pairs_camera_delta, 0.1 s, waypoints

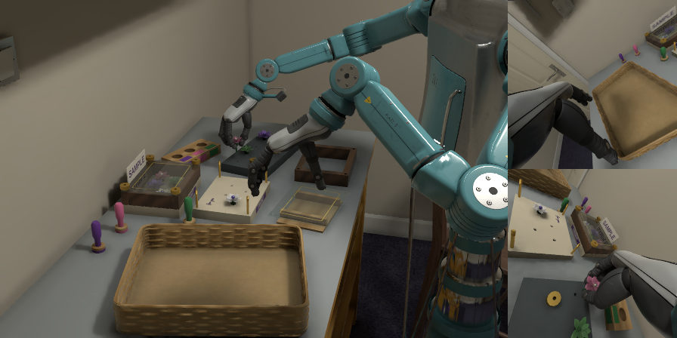R -48 -75 1792, 1 91 42, -89 20 -41, 10, tips 16 36 123, 24 60 124, 6 62 124. L 61 29 1107, 1 91 42, 100 -4 6, 96, tips 15 12 123, 21 -106 124, 4 -106 125. Base. Camera 1547, -1 -91 -42

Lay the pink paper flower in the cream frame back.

R: position x=-3 y=-18 z=-35 rotation rx=-0.5 ry=-0.6 rz=+0.0 grip=-10 thumb thumb_x=+1 thumb_y=+3 thumb_z=-1 index index_x=+0 index_y=-3 index_z=+0 middle middle_x=+0 middle_y=-2 middle_z=+0 | L: position x=+0 y=+0 z=+0 | base forward=+0 left=+0 turn_left=+0.0
